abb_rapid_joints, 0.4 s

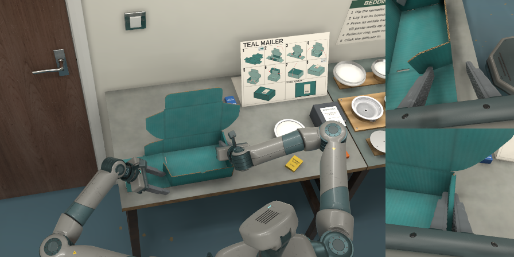R joints 97 26 -103 120 -140 85 -79, 683 -67 43, 77 0 -64, 0 -100 0, 9. L joints 66 63 -63 112 113 -65 -50, 550 214 29, 5 -71 -70, -100 -1 -6, 70. Torso joints 523. Base. Camera -414 402 1623, 60 -18 -78, -23 -97 5
T_ROB_R: MoveAbsJ [97.0,26.0,-103.2,120.0,-140.2,84.8,-78.8], vmax, fine, tool0;
T_ROB_R: g_MoveTo 8.9;
T_ROB_L: MoveAbsJ [66.3,63.3,-62.8,111.6,113.0,-65.2,-50.5], vmax, fine, tool0;
T_ROB_L: g_MoveTo 69.7;
Set_torso [523.5];
Set_base [0.0,0.0,0.0];

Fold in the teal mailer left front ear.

T_ROB_R: MoveAbsJ [97.0,26.4,-103.2,120.1,-140.4,83.8,-79.3], vmax, fine, tool0;
T_ROB_R: g_MoveTo 5.0;
T_ROB_L: MoveAbsJ [69.0,57.2,-64.2,119.0,101.8,-59.9,-37.5], vmax, fine, tool0;
T_ROB_L: g_MoveTo 23.9;
Set_base [0.1,0.1,0.0];
